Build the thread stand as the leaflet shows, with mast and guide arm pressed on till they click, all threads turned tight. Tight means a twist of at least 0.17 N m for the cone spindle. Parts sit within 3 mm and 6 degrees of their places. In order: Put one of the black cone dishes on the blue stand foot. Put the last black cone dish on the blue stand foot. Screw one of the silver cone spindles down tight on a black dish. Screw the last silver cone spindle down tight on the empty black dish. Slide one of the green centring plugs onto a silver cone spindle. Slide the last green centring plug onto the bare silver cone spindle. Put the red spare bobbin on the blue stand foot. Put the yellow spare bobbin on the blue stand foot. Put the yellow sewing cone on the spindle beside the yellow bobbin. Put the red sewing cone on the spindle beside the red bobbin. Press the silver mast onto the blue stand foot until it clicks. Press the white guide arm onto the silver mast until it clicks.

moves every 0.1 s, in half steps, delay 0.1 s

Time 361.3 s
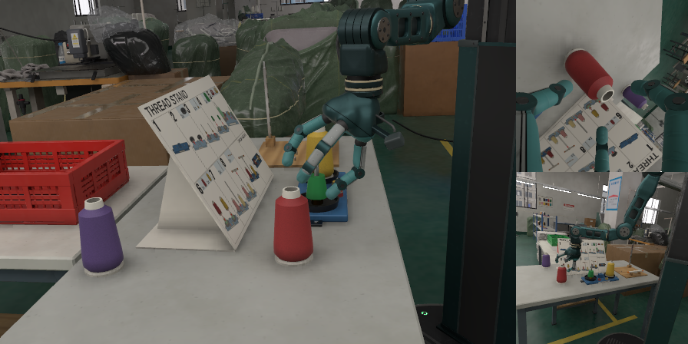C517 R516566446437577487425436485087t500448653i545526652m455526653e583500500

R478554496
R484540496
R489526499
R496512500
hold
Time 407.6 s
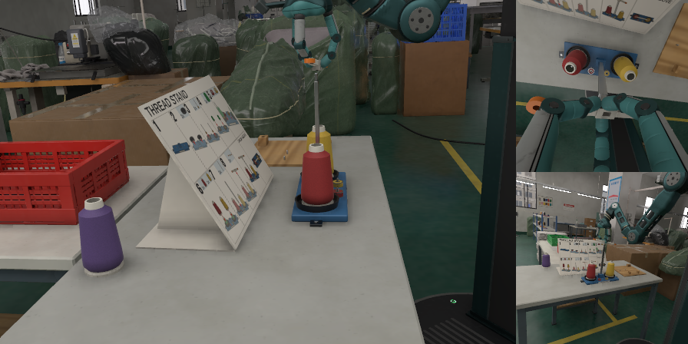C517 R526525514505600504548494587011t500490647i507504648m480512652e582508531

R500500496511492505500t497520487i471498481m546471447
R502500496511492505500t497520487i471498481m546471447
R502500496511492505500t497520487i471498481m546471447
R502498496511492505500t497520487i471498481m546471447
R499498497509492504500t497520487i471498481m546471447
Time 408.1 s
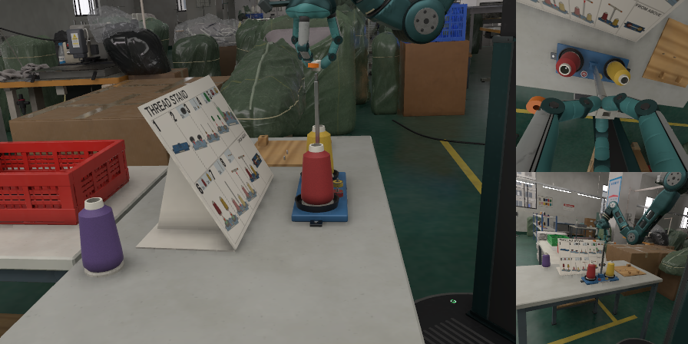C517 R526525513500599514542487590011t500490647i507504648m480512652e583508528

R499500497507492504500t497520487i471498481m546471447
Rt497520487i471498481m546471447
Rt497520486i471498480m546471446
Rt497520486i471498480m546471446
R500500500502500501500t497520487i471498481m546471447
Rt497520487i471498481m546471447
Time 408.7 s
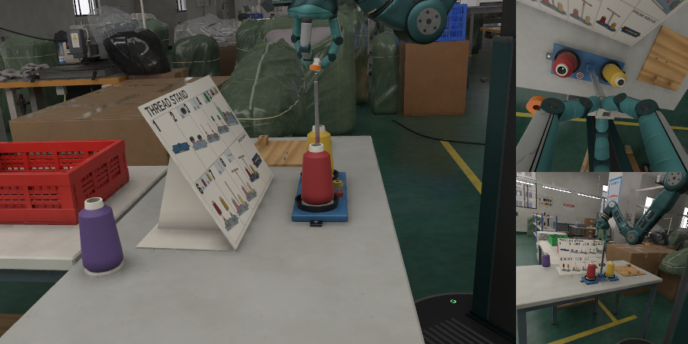C517 R526525513497598518538484591011t500490647i507504648m480512652e584509527

Rt497520487i471498481m546471447
Rt497520487i471498481m546471447
R500502500499500497500t497520486i471498480m546471446
R500504500498500495500t497520486i471498480m546471446
R500504500499500493500t497520487i471498481m546471447
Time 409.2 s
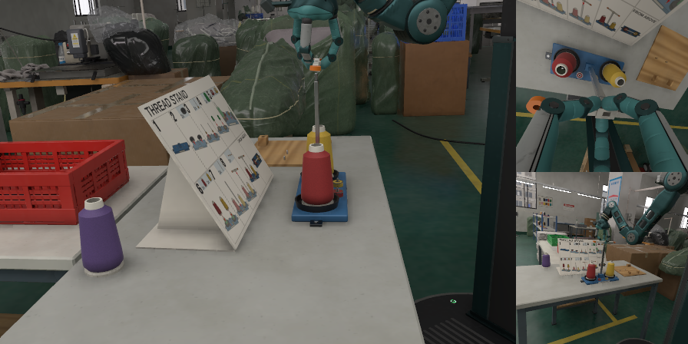C517 R526526513498598519538483591011t500490647i507504648m480512652e584509526

R500506500499500493500t497520487i471498481m546471447
R500508500500502496500t497520487i471498480m546471447
R500510500500502496500t497520487i471498480m546471447
R498510499501500494500t497520487i471498481m546471447
R498510499501500494500t497520487i471498481m546471447
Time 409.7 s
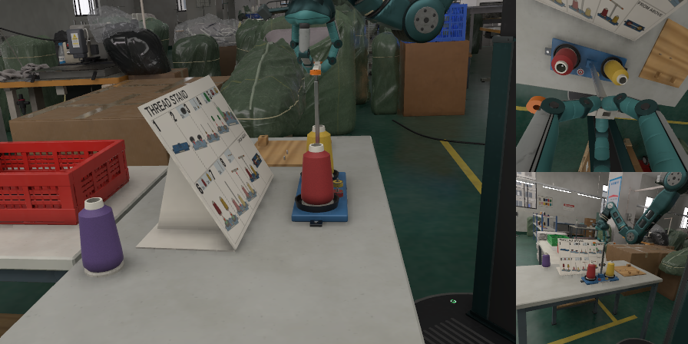C517 R526528513503598519538482591011t500490648i507504648m480512652e582508527

R498514499501500494500t497520487i471498480m546471447
R498516499502500496500t497520487i471498480m546471447
R500510500t497520487i471498480m546471447
R500502500500500500500t497520487i471498480m546471447
R500502500t497520487i471498480m546471447
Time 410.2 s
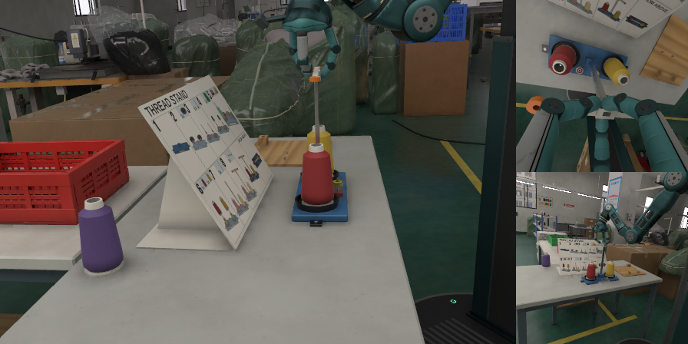C517 R525531513507598520537479591011t500490647i507504648m480512652e582507526

Rt497520487i471498480m546471447
Rt497520487i471498480m546471447
R500508500t497520487i471498480m546471447
R500512500t497520487i471498480m546471447
R500518500t497520487i471498481m546471447
R500524500t497520486i471498480m546471447
R500530500t500525480i468481466m546473457
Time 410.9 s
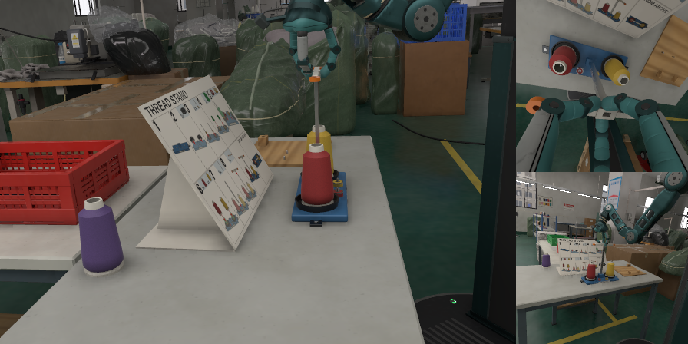C517 R525531513506598519537480591011t500490647i507504647m480512651e582507526

R502532501
R502530501
Rt500522484m547473458
hold
hold
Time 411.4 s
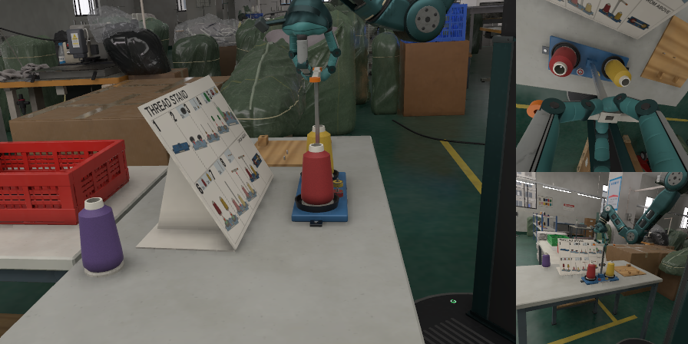C517 R525532513506598520537479591008t500494644i506504646m479512651e582508526

R503512504
R503502504
R503496504
R503492504
R504492504
hold
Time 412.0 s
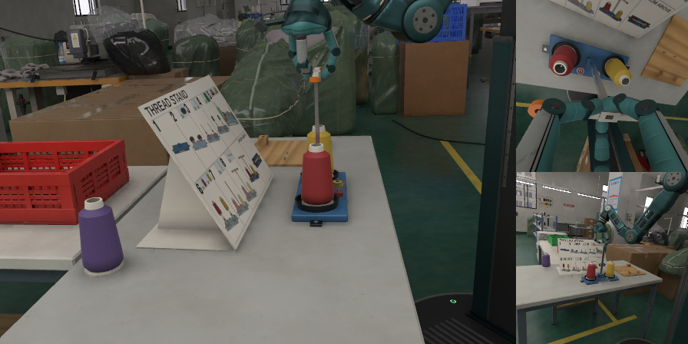C517 R525532512508598520537479591008t500494644i506504647m479512652e582508526

Rm547473456
hold
R503492504
R501492503
R500492500
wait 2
R500496500t500511493i482490486m529483483
R500500500t500500499i499500500m501500500
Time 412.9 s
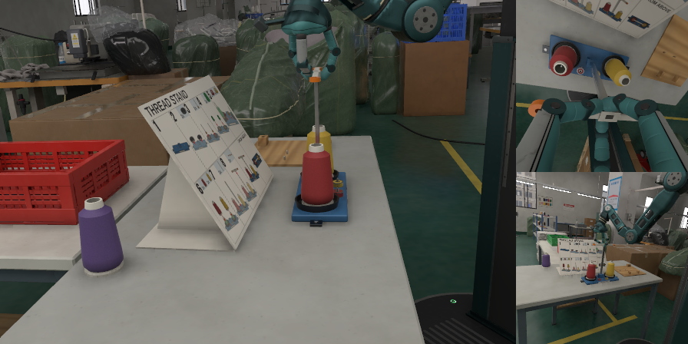C517 R525532512508598520537479591008t500494644i506504647m479512652e582508526

Rt500499500i501500500m499500500
Rt500499500i502501500
Rt500499500m500500499
Rt500498500i502501500m499500500
Rt500485504i513507503m494504500
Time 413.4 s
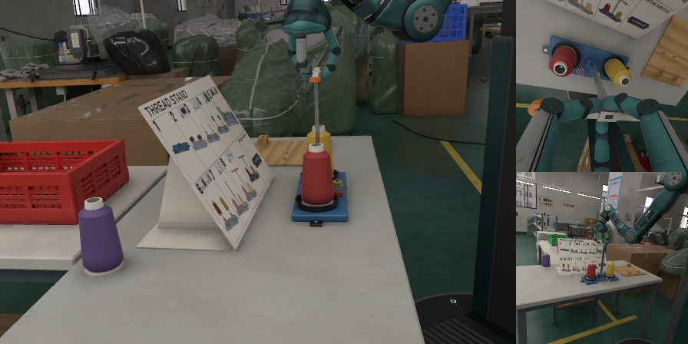C517 R525532512507598519537479591014t500492645i508505647m476514653e582507526

Rt500472506i520511504m488507499
Rt500466506i520512504m488507500
Rt500483503i514508502m494503500
Rt500496501m500500501
R500496500499500502500i504502501m502499500
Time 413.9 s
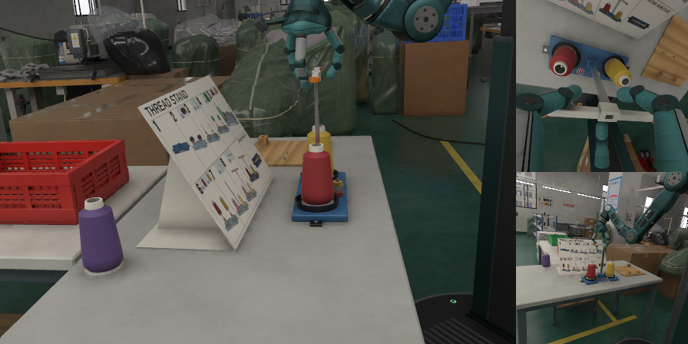C517 R525532512507598520537479591060t500459652i529517652m464521652e582508526

R502490501499500506500m502499500
R502486501497500510500
R503482499498498513500
R503480499497498514500
R502480501497500514500
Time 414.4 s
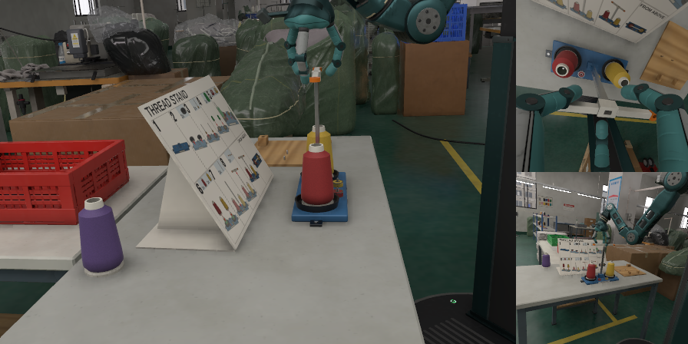C517 R525529512500598518538483591060t500461652i533519653m466519653e584509526

R502482501498500513500
R502484501496498512500
R501488498496498512500
R503494495495498511500
R508498488488496514500
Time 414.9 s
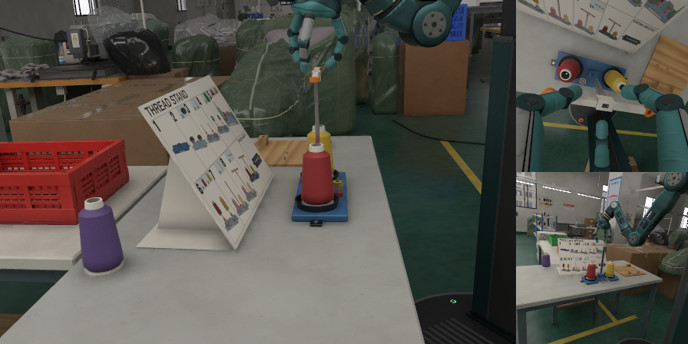C517 R525524512488598515538491592060t500461652i533519653m466519653e587511527

R512498481483492521500
R518492473480490526500
R522486464480488528500
R526482453478486527500
R528474438479484525500
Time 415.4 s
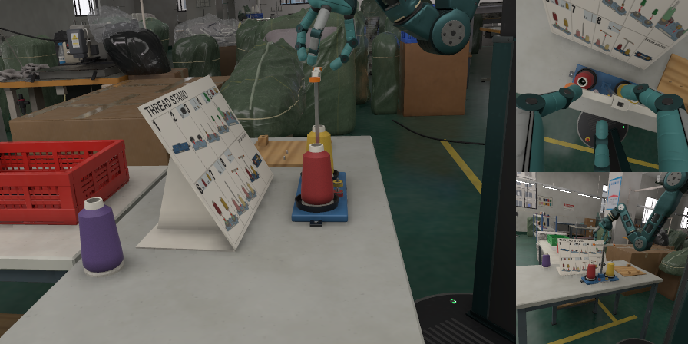C517 R528522506468595499531512594060t500461652i533519653m466519653e599516530

R530464430480482523500
R530454426480480522500
R526454435482482518500
R518466455487488513500
R510480476493494510500
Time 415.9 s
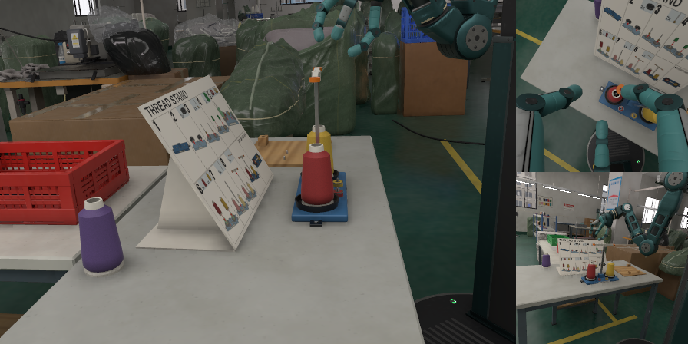C517 R536512487451583475510534593060t500461652i533519653m466519653e609518529

R504492491
R501498498
hold
hold
hold
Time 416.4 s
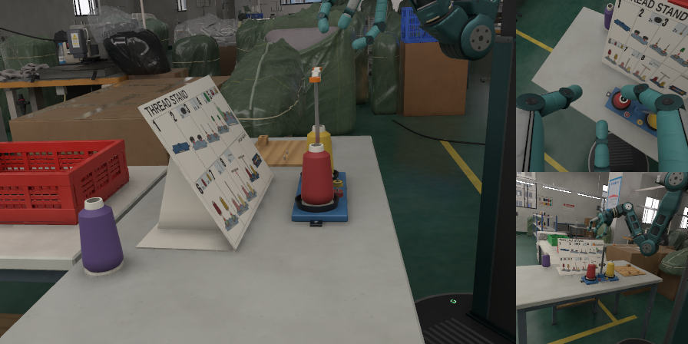C517 R537509483448580471506537593060t500461652i533519653m466519653e610519529

hold
hold
hold
hold
hold
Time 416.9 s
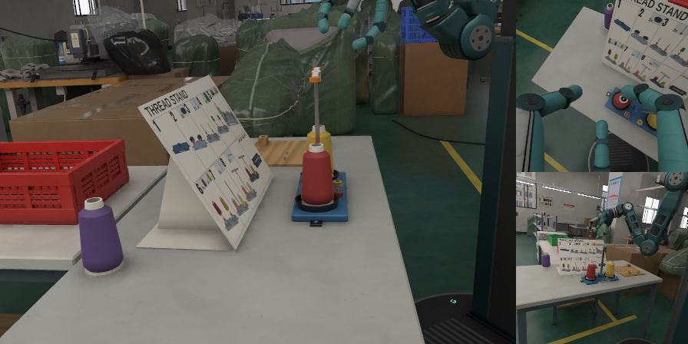C517 R537509483448580471506537593060t500461652i533519653m466519653e610519529

done
